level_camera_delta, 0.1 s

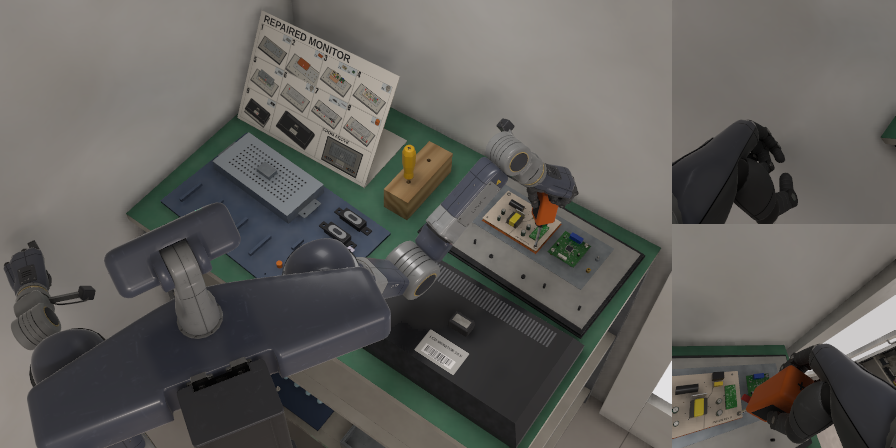R 388 1437 1093, 2 100 2, 98 -2 17, 35, tips 14 20 124, 24 70 125, 6 71 125, -10 43 56, -22 42 50. L -680 1433 954, -22 82 53, 31 57 -76, 6, tips 17 -32 107, 18 -62 108, 6 -43 74, -10 -40 66, -21 -39 59. Base. Camera 1643, -4 81 59, 100 5 0

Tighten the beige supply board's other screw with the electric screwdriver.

R499512499499500501485t504539485i498479494m499481493r500500500l500500500 L501500501500500500500 B500500500
